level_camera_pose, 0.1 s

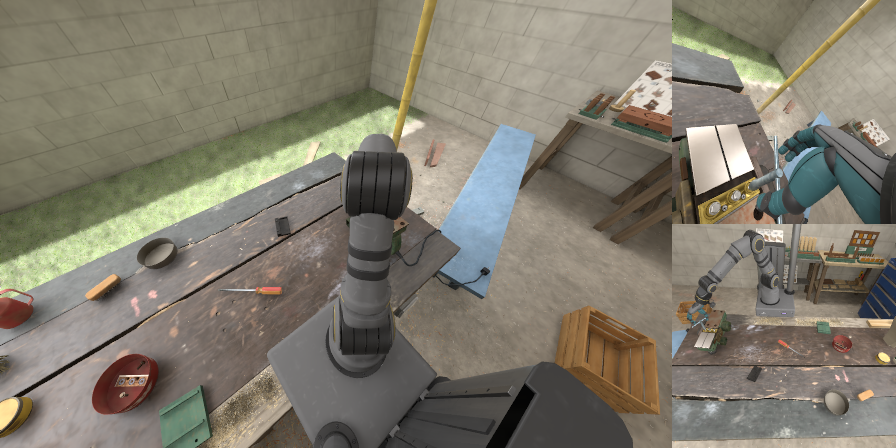R 141 537 604, -1 100 -2, 47 2 88, 53, tips 13 6 104, 20 72 105, 5 71 105. Base. Head -38 52. Camera 1559, 0 78 62, 100 0 0
R535634401499600498547502588053t500500500i500500500m500500500 B500500500 E500500

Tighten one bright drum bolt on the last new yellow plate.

R536632401500600499499501600053t500501500
